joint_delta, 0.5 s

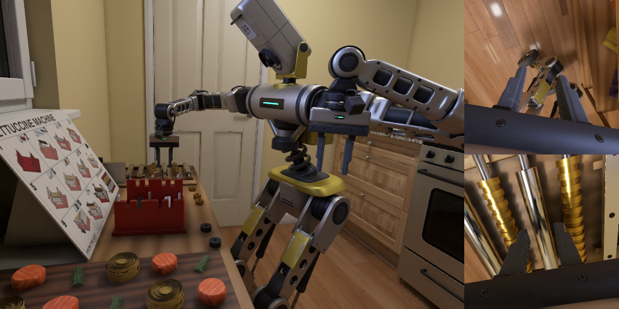R joints 70 80 -79 120 -98 84 -31, 348 -343 48, 0 0 -100, 95 -32 0, 33. L joints 120 100 -91 142 -70 111 -94, 220 340 197, 0 0 -100, 64 -77 0, 40. Torso joints 339. Base. Camera 709 703 341, -53 -82 -22, -84 54 5

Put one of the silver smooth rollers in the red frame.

R483496490495483479502500 B500500500
